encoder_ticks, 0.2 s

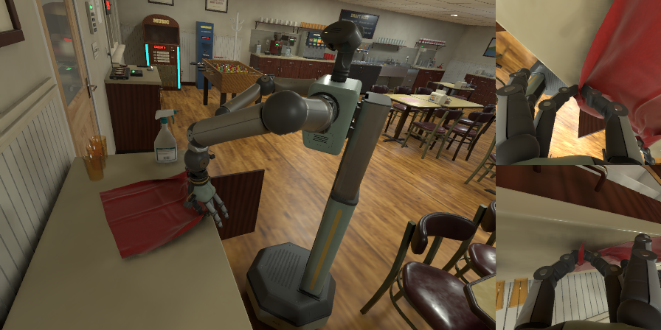R joints 90 -12 -122 63 -20 10 19, 576 287 927, 14 62 -77, -93 34 11, 0, tips 0 -5 145, 23 89 140, 0 9 147, -23 78 145. L joints -1 107 -24 111 -61 15 -70, 341 519 953, -5 -13 -99, 100 1 -6, 0, tips 0 12 146, 23 -79 145, 0 -5 148, -23 -78 145. Torso joints 792. Camera -28 1111 1562, 31 -81 -49, -90 -41 11
3071,1909,661,2759,1815,2159,2269,0,0,-5,145,23,89,140,0,9,147,-23,78,145,2033,3264,1778,3311,1351,2217,1252,0,0,12,146,23,-79,145,0,-5,148,-23,-78,145,792

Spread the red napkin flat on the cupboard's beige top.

3071,1909,661,2760,1815,2159,2269,0,0,24,126,23,89,140,0,-33,116,-23,78,145,2046,3285,1753,3346,1360,2218,1212,0,0,-4,139,23,-77,146,0,21,135,-23,-76,145,792
